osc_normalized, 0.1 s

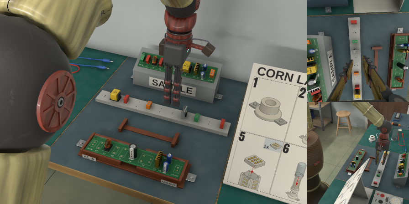R 711 162 952, -1 -1 -100, -98 -22 1, 32. Camera 54 -182 1520, 66 41 -63, 55 -84 2

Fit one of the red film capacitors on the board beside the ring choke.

[0.039, -0.129, -0.002, 0.000, 0.000, 0.000, 0.51]
